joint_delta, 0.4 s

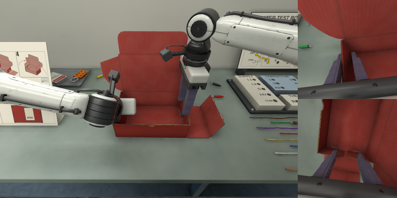R joints 99 28 -92 85 97 -93 -34, 509 -124 88, 1 0 -100, 100 3 1, 59. L joints 102 29 -117 118 38 -73 106, 555 105 46, 75 1 -66, 0 -100 0, 25. Torso joints 359. Base. Head 0 42. Camera 152 0 435, 74 0 -67, 0 -100 0

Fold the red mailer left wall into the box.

R492502495500501504507501 L491508473512438493537484 T499 B500500500
